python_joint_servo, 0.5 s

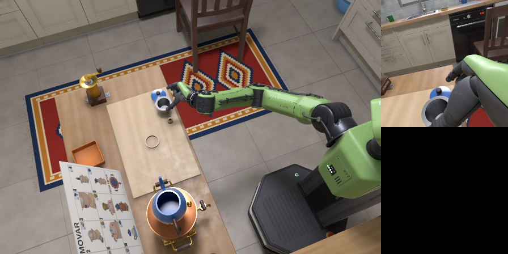R joints 23 50 103 -98 117, 537 -556 117, 66 -25 -70, -34 -94 2, 62, tips 15 -6 124, 15 99 126, 6 44 74, -10 40 66. Torso joints 536. Camera 688 143 1249, -15 -42 -89, -94 35 -1
arm.servo_j([0.403, 0.879, 1.793, -1.714, 2.037])
arm.gripper.move(0.062)
arm.move_thumb(0.015, -0.006, 0.124)
arm.move_index(0.015, 0.099, 0.126)
arm.move_middle(0.006, 0.044, 0.074)
arm.move_ring(-0.010, 0.040, 0.066)
torso.move(0.536)

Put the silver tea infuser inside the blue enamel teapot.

arm.servo_j([0.375, 0.853, 1.717, -1.590, 2.041])
arm.move_index(0.015, 0.100, 0.126)
